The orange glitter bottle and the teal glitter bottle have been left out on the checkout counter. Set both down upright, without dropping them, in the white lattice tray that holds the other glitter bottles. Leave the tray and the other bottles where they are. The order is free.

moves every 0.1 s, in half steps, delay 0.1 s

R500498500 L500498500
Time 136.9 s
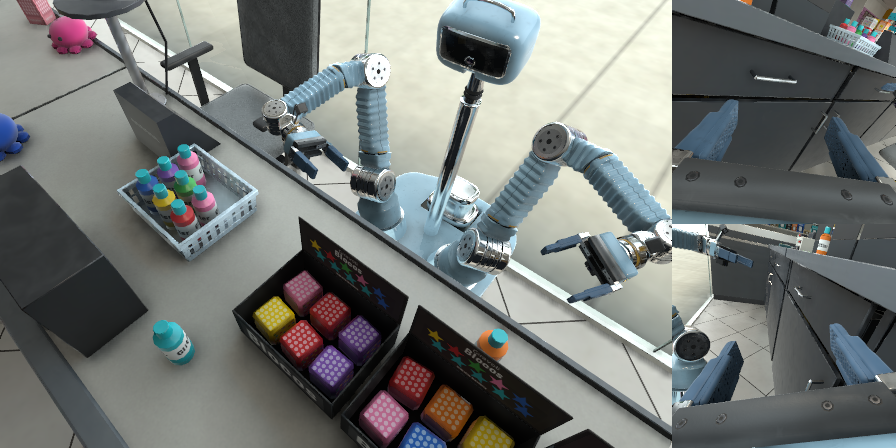C553 R498679427562507422428464440094e526670520 L609676351404512475473482595094e639671441

R500494500 L500494500
R500482500e500484500 L500482500e500484500
R500464500e500466500 L500466500e500466500
R501450502e500454500 L500450500e500454500
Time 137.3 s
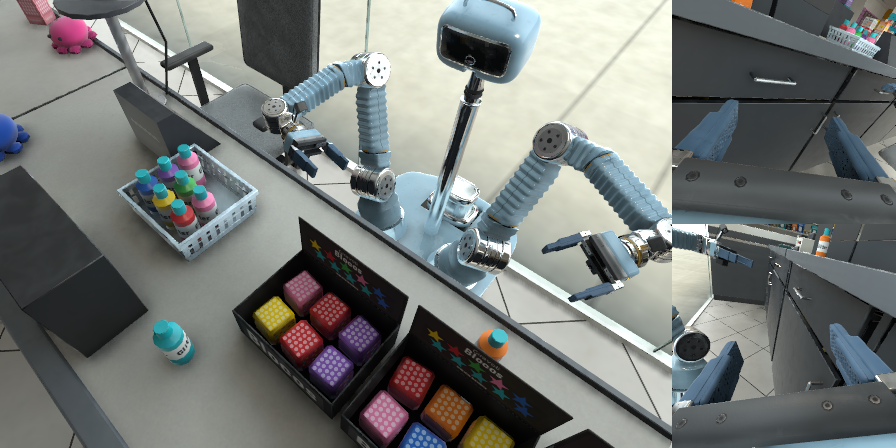C553 R498676427562507422428464440094e526667520 L609673351404512475474482595094e639669441

R500442500e500454500 L500440500e500454500
R500444500e500456500 L501444502e500454500
R500450500e500456500 L501450502e500456500
R500454500e500456500 L500454500e500456500
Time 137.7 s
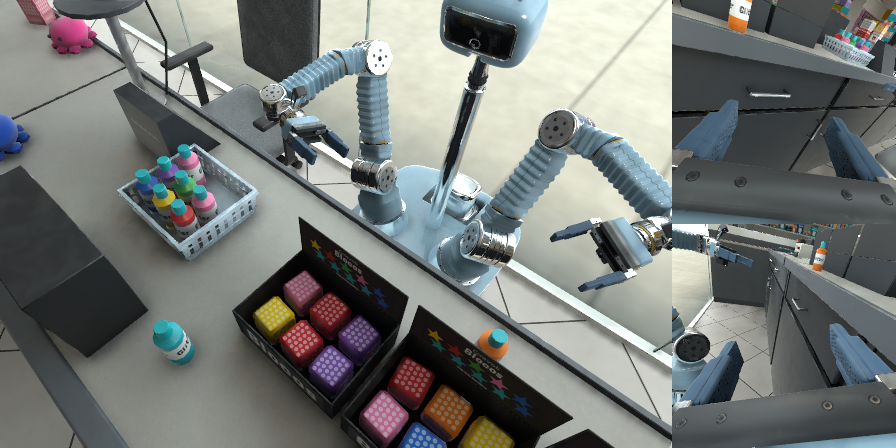C553 R498665427562507422428464440094e526658520 L609663351404512475474482595094e639659441

R500454500e500456500 L500454500e500456500
R500456500e500456500 L500458500e500456500
R501454502e500456500 L500454500e500454500
R501460502e500454500 L500458500e500454500
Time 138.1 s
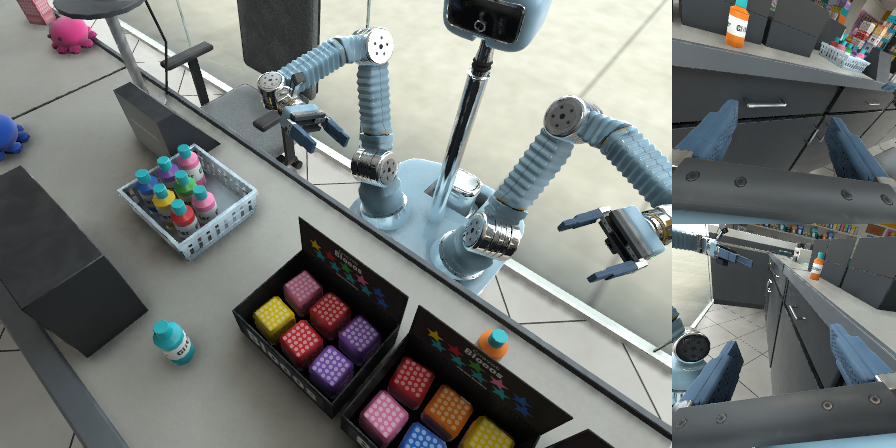C553 R498656427562507422428464440094e526649520 L609654351404512475474482595094e639651441

R500472500e500460500 L500470500e501460502
hold
R500496500
hold
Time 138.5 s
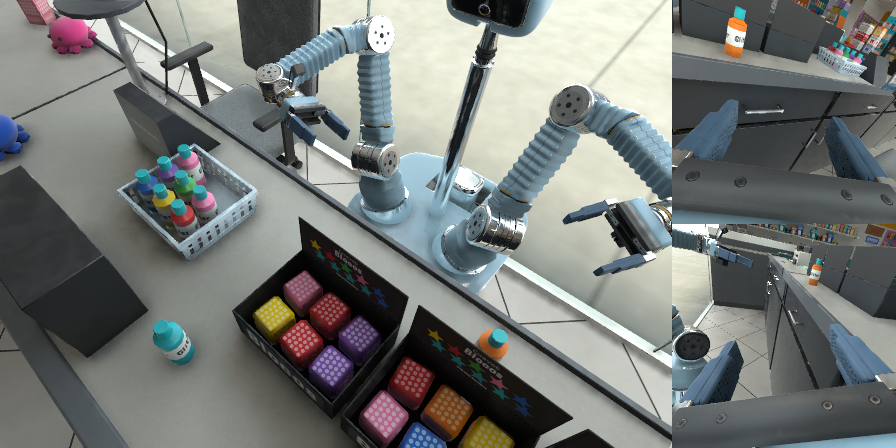C553 R498653427562507422428464440094e526644520 L609651351404512475473482595094e639646441

hold
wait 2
L499496498
L493490488496496501500
L484478472490492503500
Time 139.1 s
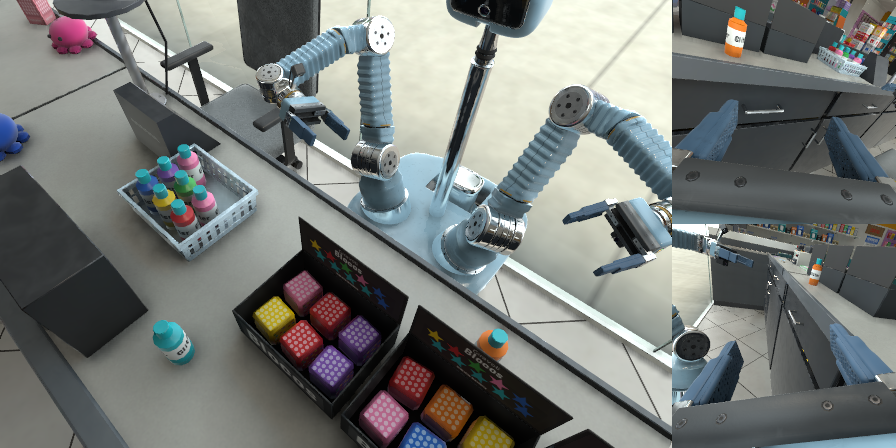C553 R498653427562507422428464440094e526644520 L609650350404511475473483595094e639646441

L474466454481488505500
L465452439478484507500
L455440426473478508500e505498486
L449430421471472512500e506498488
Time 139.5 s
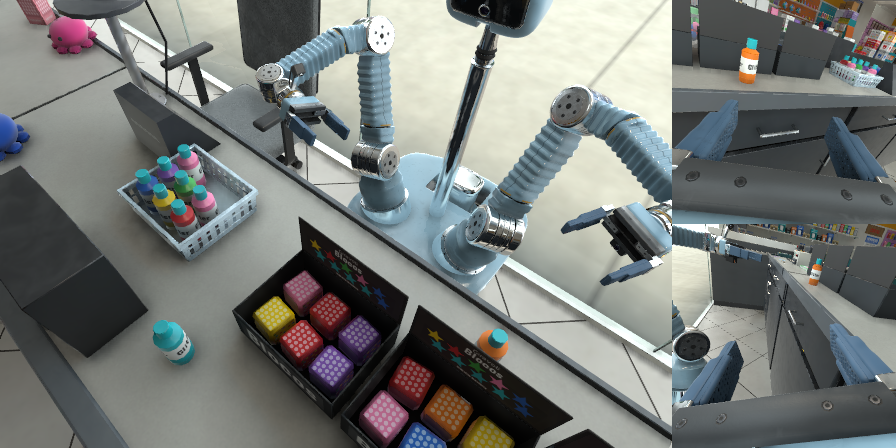C553 R498653427562507422428464440094e526644520 L602642339407504464464496593094e639645438

L443422417470468513500e505498486
L442418418474464515500e502496483
L442420421477462516500e501496482
L442426428482460516500e501494482
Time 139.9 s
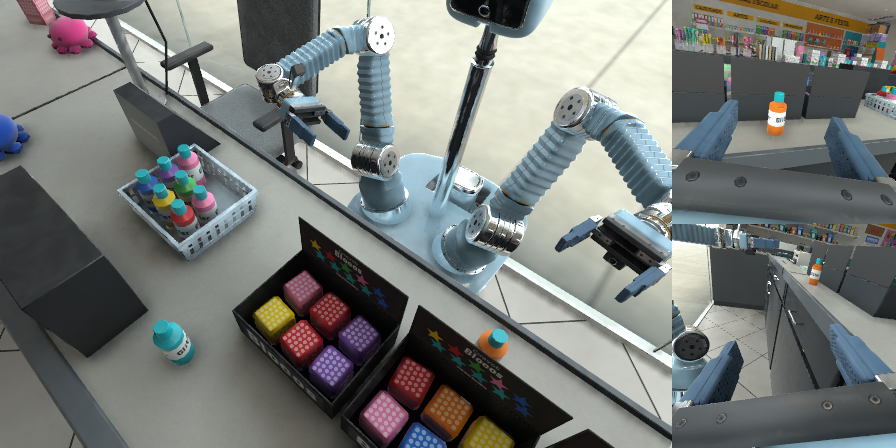C553 R498653427562507422428464440094e526644520 L590627323417487445444508582094e640644434

L444438437490460513500e501494482
L445454449499460511500e501496482
L445472462506462508500e501496484
L445492474512466503500e499496483
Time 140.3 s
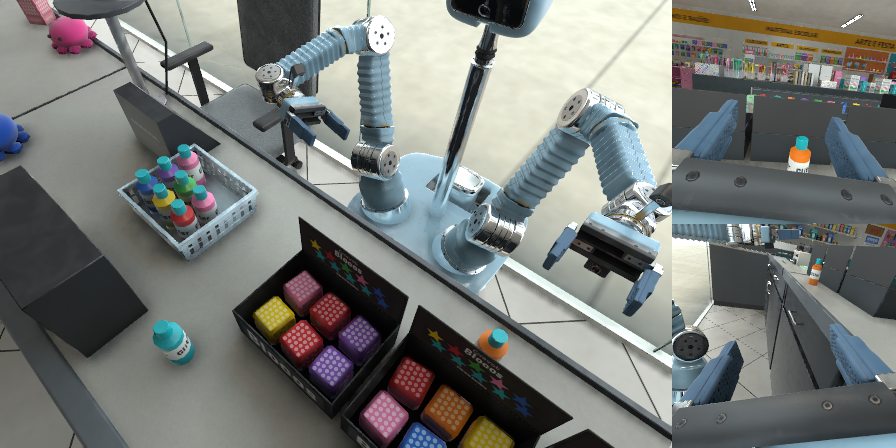C553 R498653427562507422428464440094e526644520 L579617312435480426424505565094e640643430

L449508486517470499500e499496486
L453520498521476494500
L455530507524480492500
L460534513523484490500e494496492
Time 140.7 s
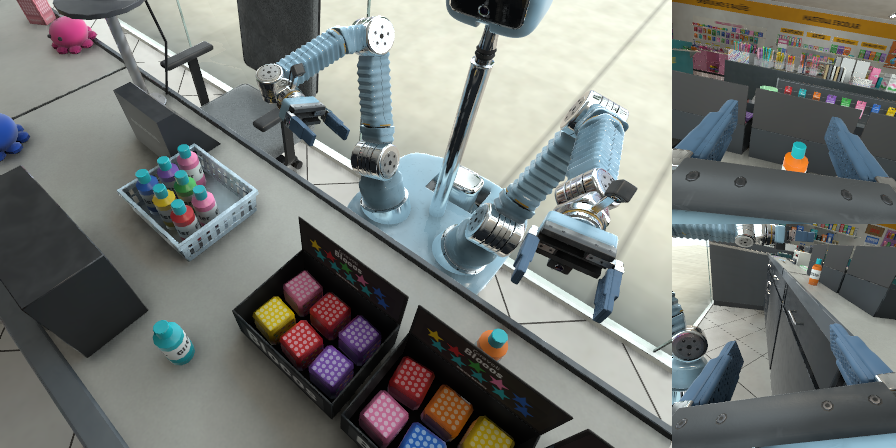C553 R498653427562507422428464440094e526644520 L569621310449493414414500551094e640642427

L465534517520488490500e492496496
L473530518515494491500e498498494
L483522513512496493500e502500493
L491512507e501500494
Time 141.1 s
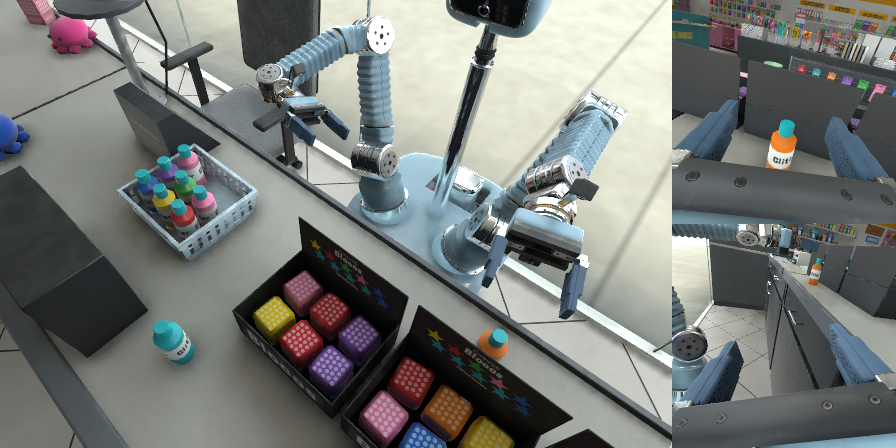C553 R498653427562507422428464440094e526644520 L563627313454505411411500546094e639642426

L495502504503500498500e500500497
Le502500499
hold
hold
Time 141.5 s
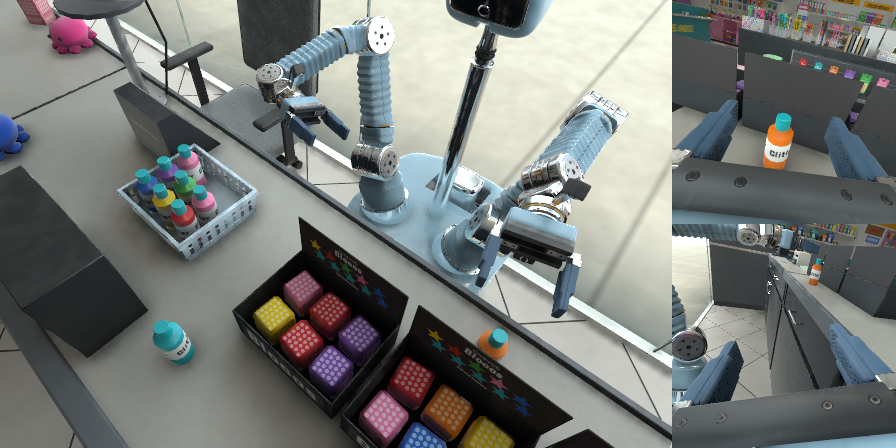C553 R498653427562507422428464440094e526644520 L562628314454507411411500546094e639641426

hold
hold
L503496500
hold
L503496500
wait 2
L491506489500500500464
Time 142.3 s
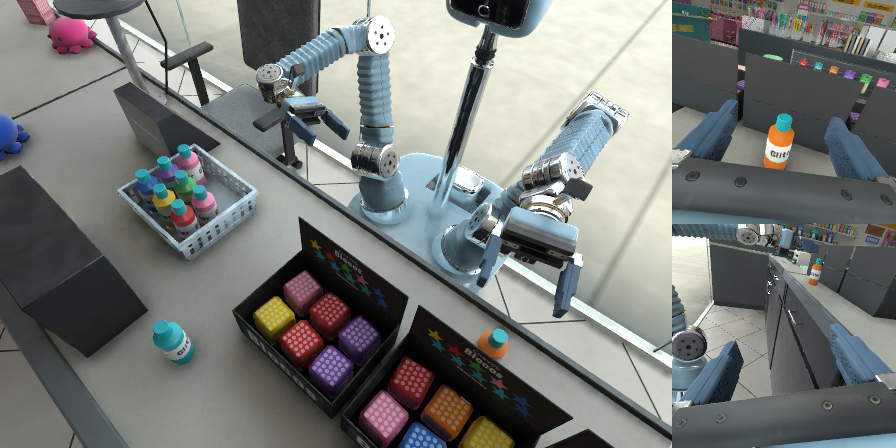C553 R498653427562507422428464440094e526644520 L563628313454507411411500546094e639642426

L482514473
L472522461
L470524458
L473522462
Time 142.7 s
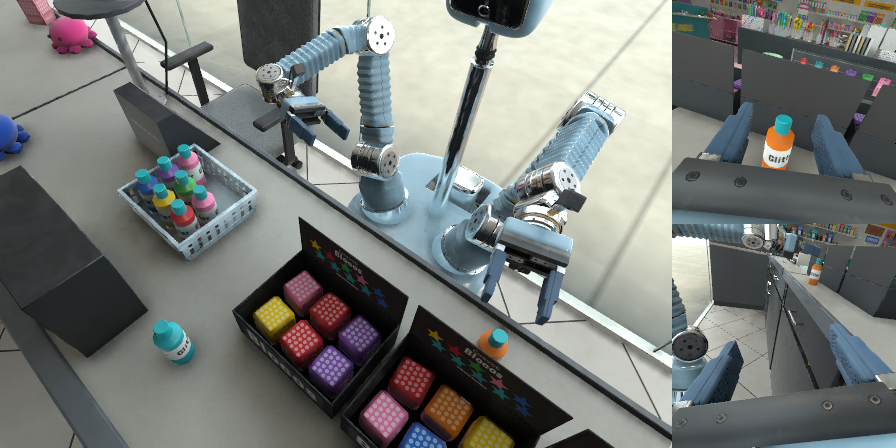C553 R498653427562507422428464440094e526644520 L559631308454507411411500546058e632638423

L480516468
L486508475498500501500
L490504480
L494502489
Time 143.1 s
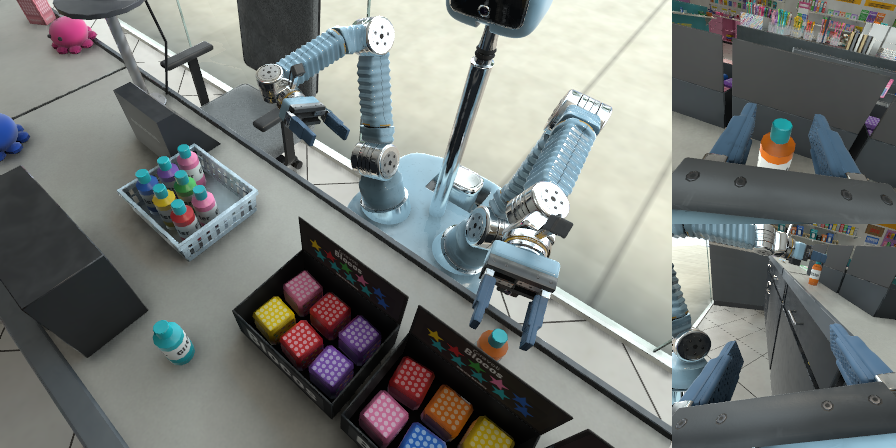C553 R498653426562507422428464440094e526644520 L555635301454507411411500546058e623636421

hold
hold
L501496502500500500460
L501496502500500500460
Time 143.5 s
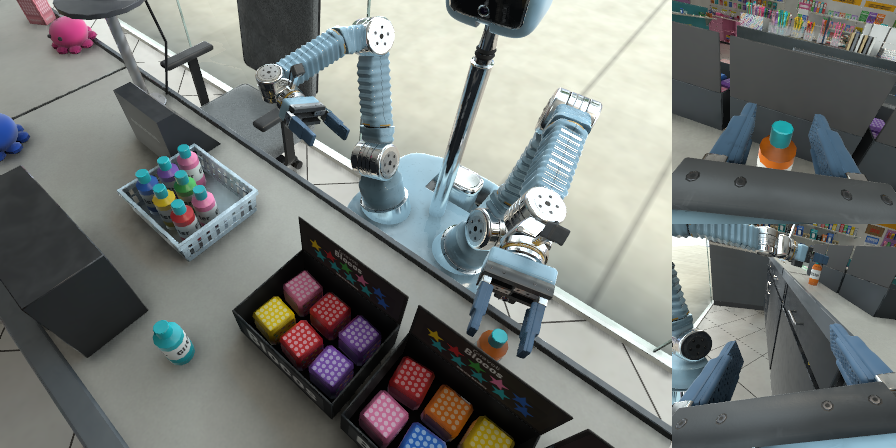C553 R498653427562507422428464440094e526644520 L554635300454507411411500546058e621636421

L503496500500500500460
L503496500500500500460
hold
hold
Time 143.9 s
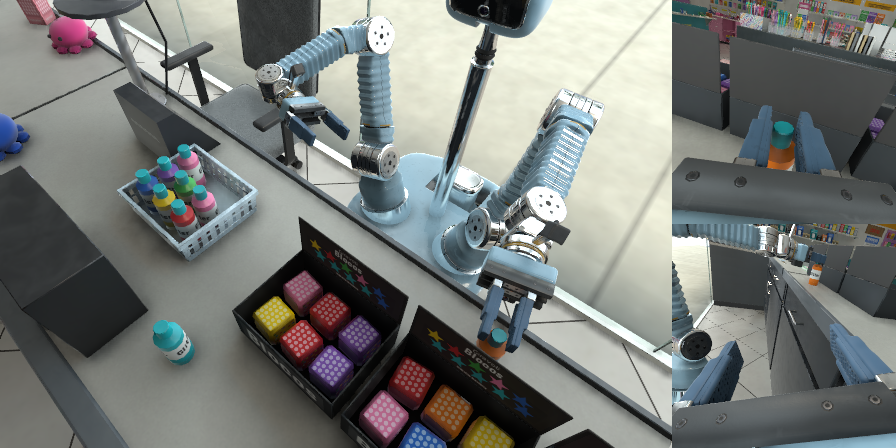C553 R498653427562507422428464440094e526644520 L554635300454507411411500546027e623636421

hold
hold
L505472509
L500452520
L479450539500504500500
